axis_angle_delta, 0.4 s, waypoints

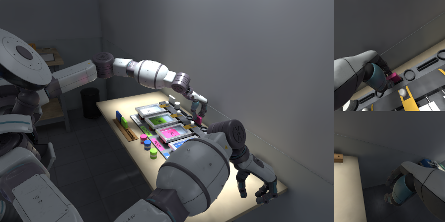R 724 -615 1035, 0 0 -100, 72 -70 0, 26, tips 21 35 153, 34 81 154, 9 81 154. L 969 -17 965, 2 0 -100, -100 2 -2, 11, tips 22 -42 153, 30 -73 155, 6 -74 155. Base. Camera 189 -933 1616, 47 75 -46, 86 -51 4

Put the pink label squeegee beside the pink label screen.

right position: 0.0 0.0 0.0; gripper: 2.6; thumb: 0.0 0.0 0.0; index: 0.0 0.0 0.0; middle: 0.0 0.0 0.0
left position: 0.0 0.0 0.4; rotation: 0.51 0.86 0.01 0.1; gripper: 1.6; thumb: 0.0 0.3 0.0; index: 0.0 -0.3 0.0; middle: 0.0 -0.3 0.0
base: 0.0 0.0 0.0
